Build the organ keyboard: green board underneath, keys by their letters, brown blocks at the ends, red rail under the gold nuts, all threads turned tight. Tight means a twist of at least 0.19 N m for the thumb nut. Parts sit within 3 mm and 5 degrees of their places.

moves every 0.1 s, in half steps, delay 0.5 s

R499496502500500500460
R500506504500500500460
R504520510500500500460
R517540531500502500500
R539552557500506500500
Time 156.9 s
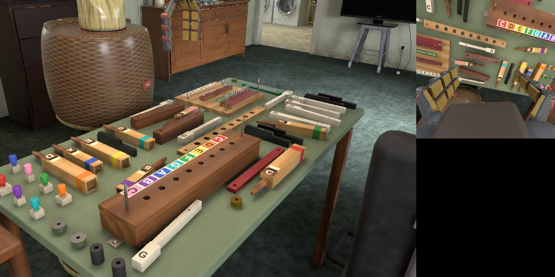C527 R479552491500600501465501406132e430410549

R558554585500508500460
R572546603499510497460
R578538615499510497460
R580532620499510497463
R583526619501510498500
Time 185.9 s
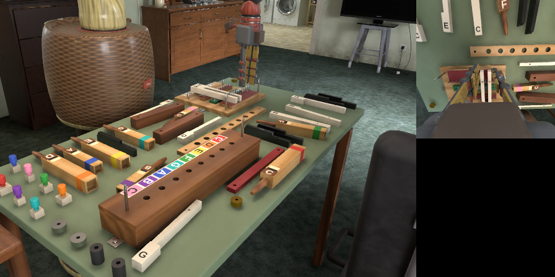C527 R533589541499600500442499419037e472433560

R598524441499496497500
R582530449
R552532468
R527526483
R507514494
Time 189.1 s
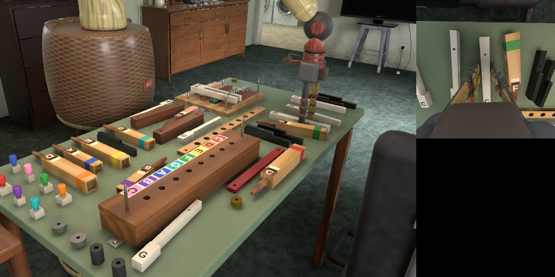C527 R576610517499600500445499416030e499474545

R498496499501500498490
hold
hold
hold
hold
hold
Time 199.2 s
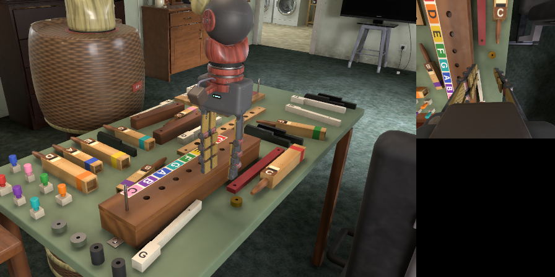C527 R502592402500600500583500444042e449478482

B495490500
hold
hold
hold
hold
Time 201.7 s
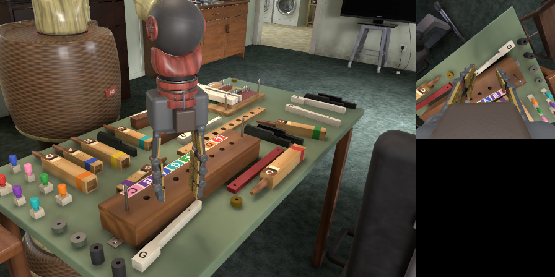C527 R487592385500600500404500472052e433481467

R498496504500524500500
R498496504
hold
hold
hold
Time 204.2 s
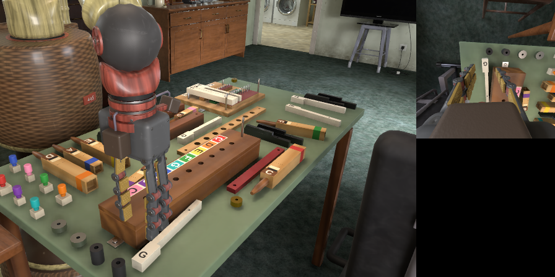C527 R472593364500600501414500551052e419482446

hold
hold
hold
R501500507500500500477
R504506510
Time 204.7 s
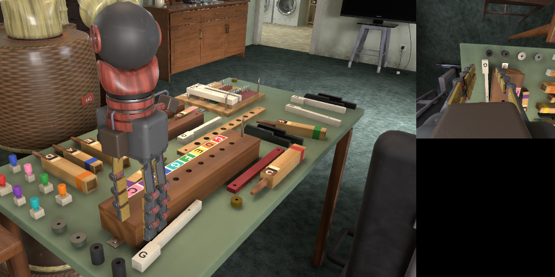C527 R472593364500600500414500551052e419482446

R506512511498500499500
R506516511
R502518510
R501520507
R500524504
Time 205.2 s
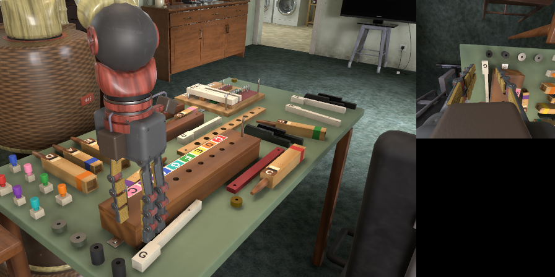C527 R472593364500600500414500551052e419482446

R498532504
R498538504
R499538502
R498532504
R498524504
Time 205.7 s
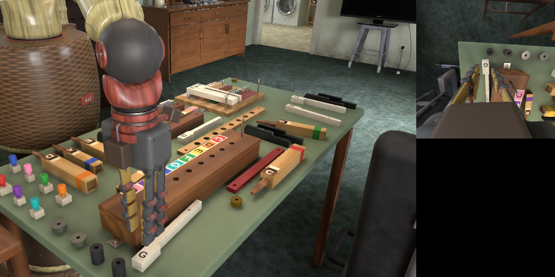C527 R474598366500600500414500551029e420484446

R498510504
hold
hold
R498494504500500500485
hold
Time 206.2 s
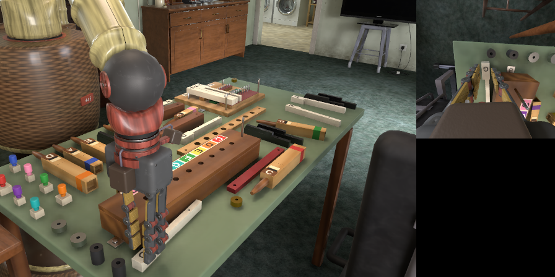C527 R474608366500600500414500551029e421491445

hold
hold
hold
hold
hold
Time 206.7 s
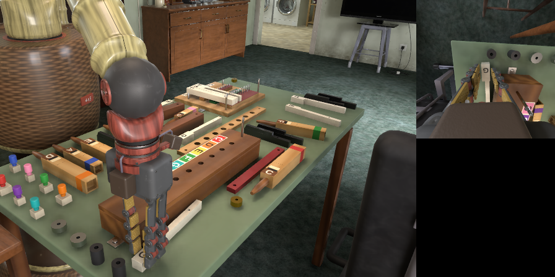C527 R474610366500600500414500551029e421493445

hold
R497480503500500500490
R497460503
R499424502
R500398506500498500500
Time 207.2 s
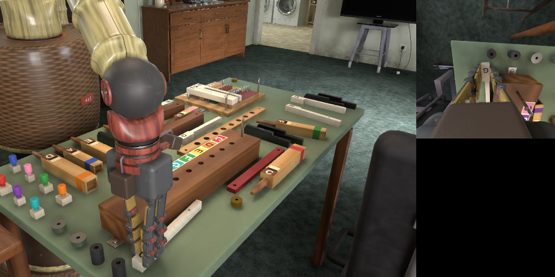C527 R474610366500600500414500551021e421493445

R500380515500492500500
R500384537500482500500
R506418578501456503500
R514456618501430503500
R518484644501416503500
R518488644502412501500
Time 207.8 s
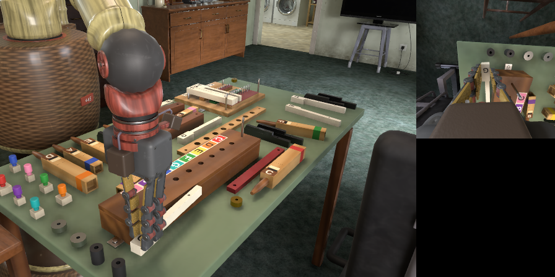C527 R474594366500600499413501550021e420478448

R516490643502412501500
R514494642502412501500
R516494643501414503500
R516494643501414503500
R516494643503412503500
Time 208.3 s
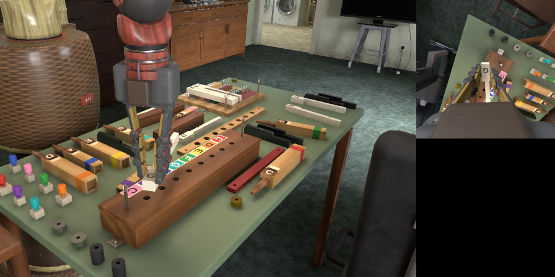C527 R476581387500600499400500510021e420458460

R515496645504412502500
R516496643502412501500
R516498643502414501500
R516498643502414501500
R518498644502412501500
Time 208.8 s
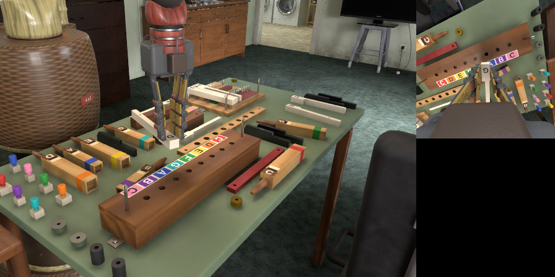C527 R480579426500600499426499432021e421439483

R516500643502412501500
R516500643502412501500
R516500643502414501500
R516500643502414501500
R517502641502414501500
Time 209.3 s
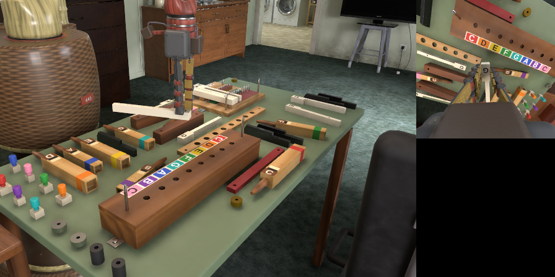C527 R483579462500600499494499400021e423431501

R519502642502412501500
R517504641504412502500
R517504641504412500500
R517506641504414500500
R517506641503414499500
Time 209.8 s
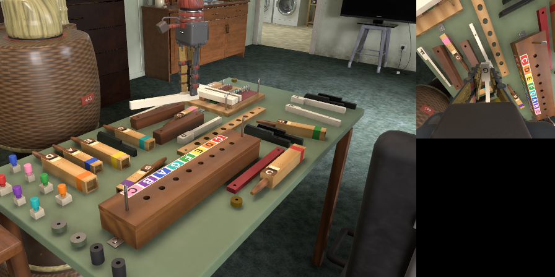C527 R487580498500600499565499424021e425428519

R517508641502414501500
R517510641502412501500
R517512641503414499500
R517514637503416499500
R514518623503426499500
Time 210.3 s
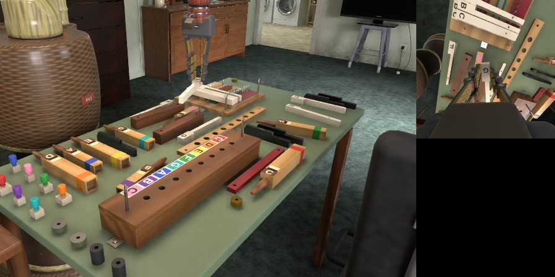C527 R491582533499600499599501490021e428429537

R512522600503438499500
R508522568503458499500
R505518539503474499500
R502510516
hold
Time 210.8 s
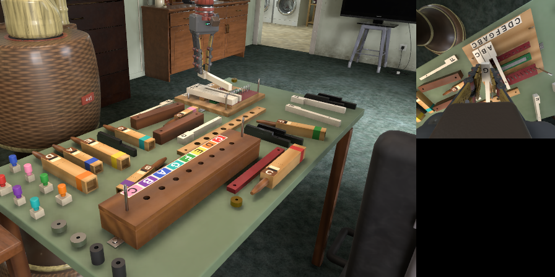C527 R494586568499600499580501560021e432434555

hold
R500496500500500500500
hold
hold
R498502495
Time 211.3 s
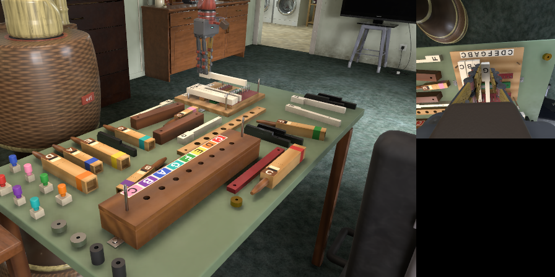C527 R496591581500600500560500580021e434438560

R497508492
R495514491
R496514494
R495512496
R496510498
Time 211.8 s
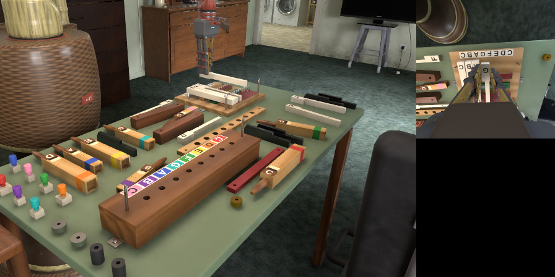C527 R496591581499600500560500580021e435438560

R496510498
R498514499
R497516497500498500500
R497518497
R497514497
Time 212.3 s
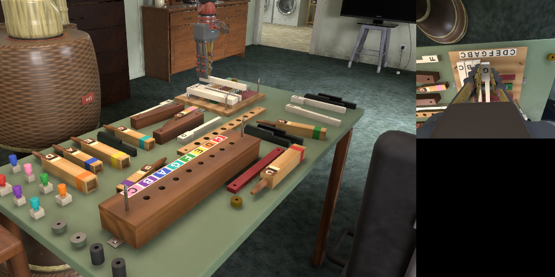C527 R496595580499600500561500580021e436440560

R496510498
hold
hold
hold
R498498499
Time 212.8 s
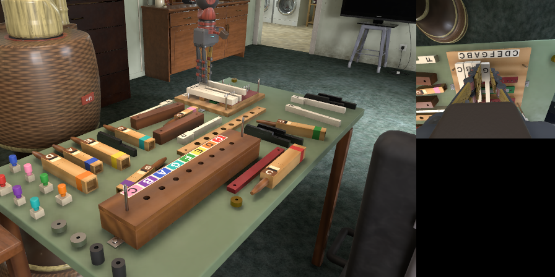C527 R495600579499600500560501580021e439444561

R498498499500498500510
R498498499500498500506
hold
hold
hold
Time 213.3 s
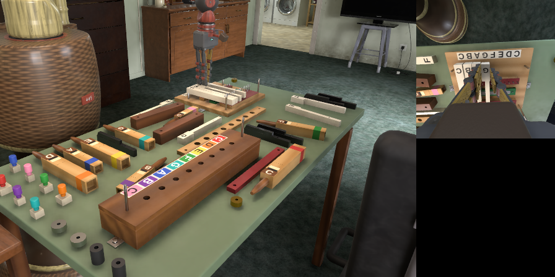C527 R495601579499600500560501580021e439444561

hold
hold
hold
R494484498500506500500
R492472492500514500500
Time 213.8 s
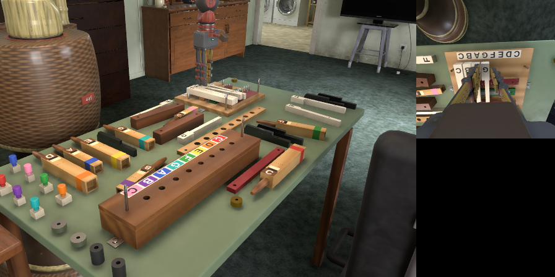C527 R495601580499600500559501581028e439444561

R484466482501544498500
R471472471501574498513
R462478460500598500500
R461484458500608500500
R459488457500612500500
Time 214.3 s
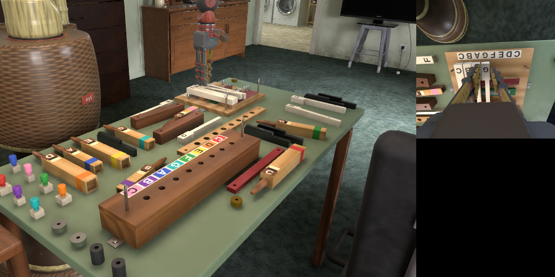C527 R495600579499600500560501580027e439444561

R458492456500610500500
R459492457500610500500
R459492457500612500500
R459492457500612500500
R459494457502612501500
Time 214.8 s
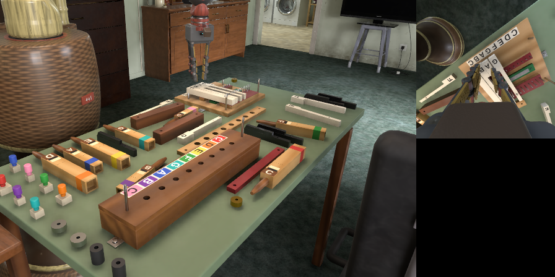C527 R489594572500600500596500528028e433437556

R459496457502612501500
R459496457499612502500
R458498456499610502500
R459496457500610500500
R459498457500612500500
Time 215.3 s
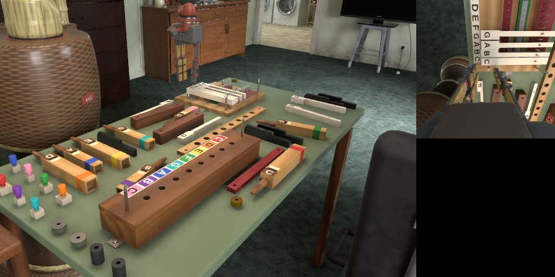C527 R478593560500600500571500429040e427432549

R459498457500612500500
R458500456500612500500
R459500457500612500500
R459502457500612500500
R459504457500610500500
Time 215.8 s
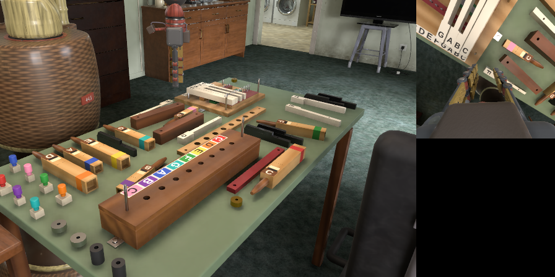C527 R469593549500600500481500402040e423429543

R458504456500610500500
R459504457500610500500
R460508460500606500500
R465512464500596500500
R472514473500570500500
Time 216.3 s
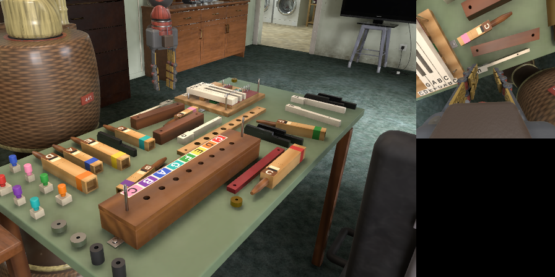C527 R460594540500600500412500452040e420427538

R484514482500544500500
R492508492500520500500
hold
hold
R496496498
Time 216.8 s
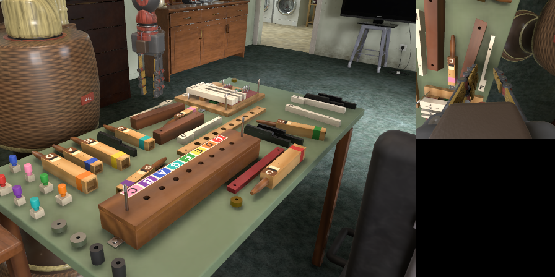C527 R451596530500600500409500541040e417427532

hold
hold
hold
R500498496
R498498495
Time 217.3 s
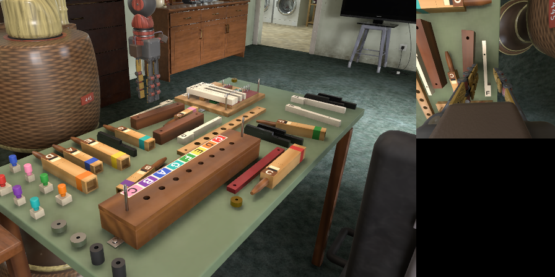C527 R449598527500600500419500559040e418429530

R498498495
hold
hold
R501502503500500500478
R502506505
R503512508500502500500
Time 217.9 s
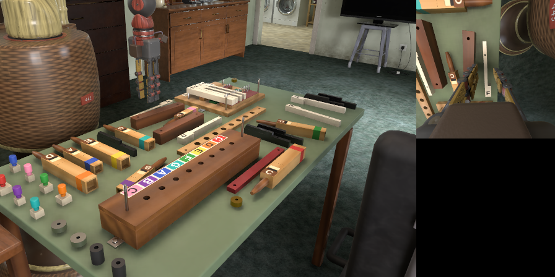C527 R449598527500600500419500559040e418429530

R502514505
R501516503
R500516500
R500522500
R497528501
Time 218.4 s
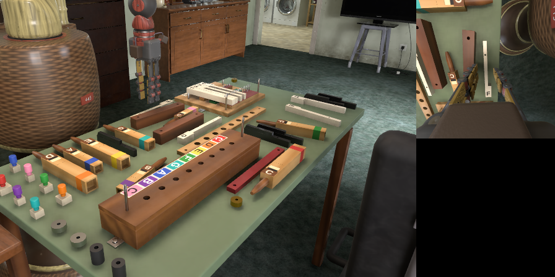C527 R449599527500600500419500558040e419430530

R497530501
R498524499
R498512499
R496502498
hold
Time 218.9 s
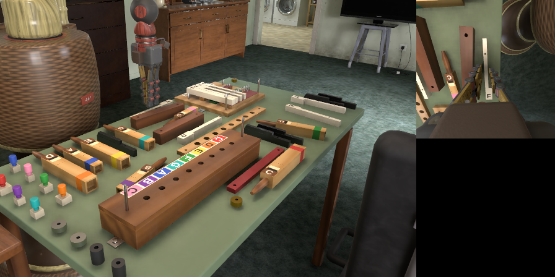C527 R450605528500600500419500559018e425435530

R496496498500500500481
hold
hold
hold
R498498499
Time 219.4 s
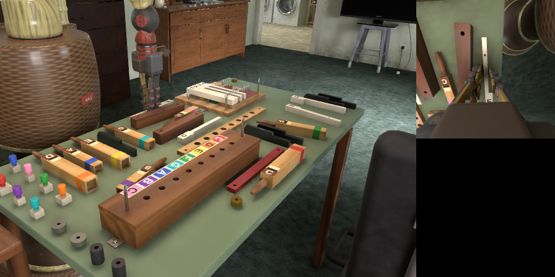C527 R450610528500600500419500559018e427438530

hold
hold
hold
hold
hold
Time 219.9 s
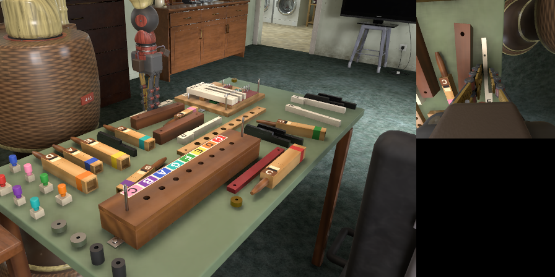C527 R450610528500600500419500559017e427438530

R498482499
R498462499
R504430502500496500500
R511408509500490500500
R547408528500470500500
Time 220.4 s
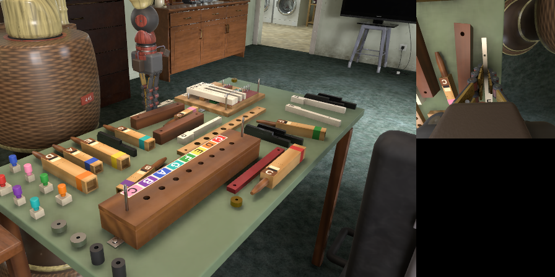C527 R450610528500600500419500559009e427438530

R581426549499446502500
R609450565499430502500
R621466570502426501500
R620478571502424501500
R618484571503422499500
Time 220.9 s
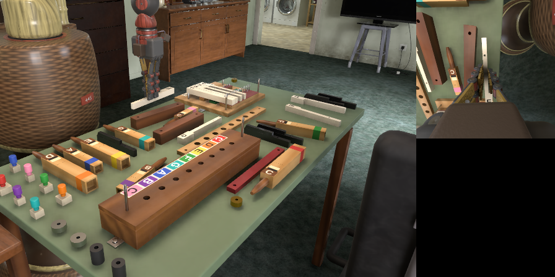C527 R453594530500600500415500552009e417426533

R616492570503422499500
R618498571503422499500
R618506571501424498500
R614514569501426498500
R601522559503434499500
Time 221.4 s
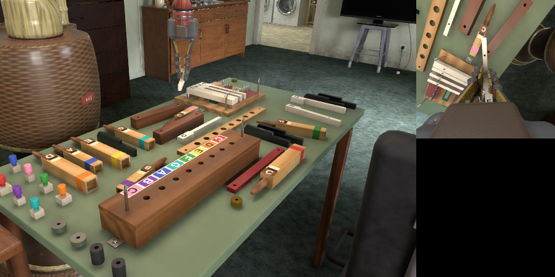C527 R479586546498600499400498498009e423427541

R581528549503444499500
R552530530503464497500
R526526515502480496500
R507514503
R500502500
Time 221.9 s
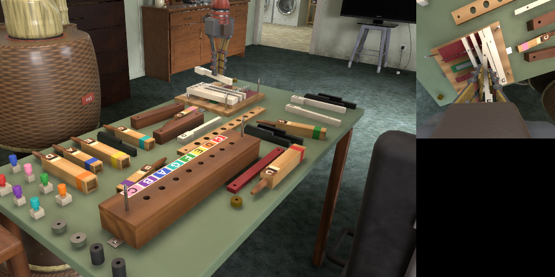C527 R511589566497600499426497433009e442442552

hold
hold
hold
R499498502
R498498504
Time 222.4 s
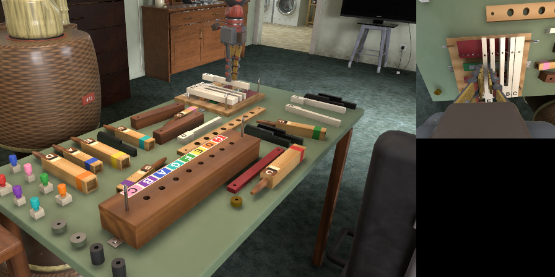C527 R519595571499600500439499421009e447449555

R498502504
R497508501
R496514498
R496518498
R496520498500498500500
R496520498500496500500
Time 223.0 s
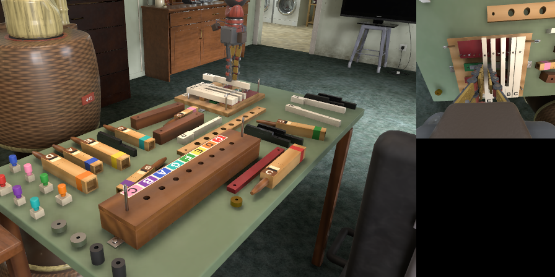C527 R519595571499600500439499421009e447450555

R496516498
R496512498
R498506499
R498500499
hold
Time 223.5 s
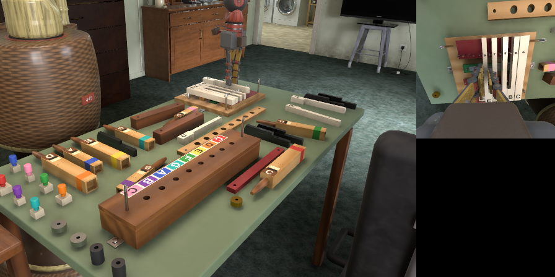C527 R519600571499600500440499420009e449453556

hold
R498498499500500500510
R498498499500500500504
hold
hold
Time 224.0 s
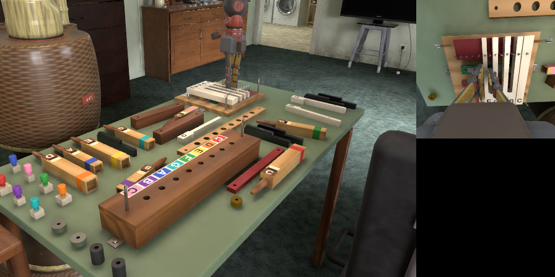C527 R519603571499600500440499420009e450455556

hold
hold
R496494498
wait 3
R498482499
R499464493
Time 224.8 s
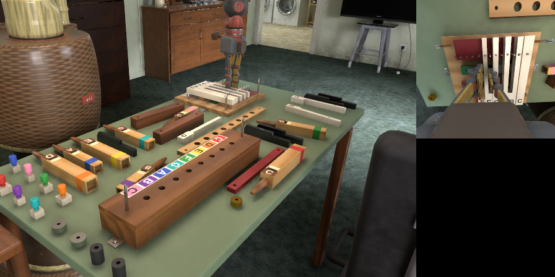C527 R519603571498600500440499420014e450455556

R504440465
R507432431500502500531
R517434397500504500500
R521446377500504500500
R522460364500504500500
R523468362
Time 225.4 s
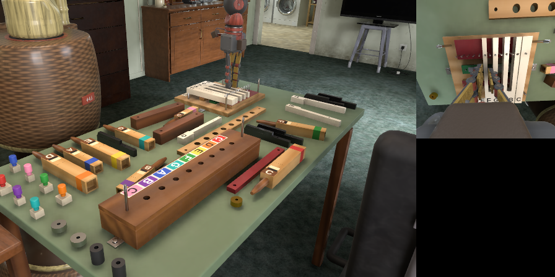C527 R519599571499600500441499420014e448451554

R523474360498504499500
R523478360498504499500
R522484360
R523486360498504499500
R524488358
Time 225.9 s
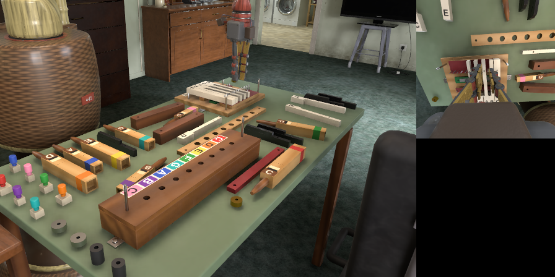C527 R524586546499600501439500421019e447445541

R522490360498504499500
R522492358498504499500
R522496360498504499500
R523498360498504499500
R521506366
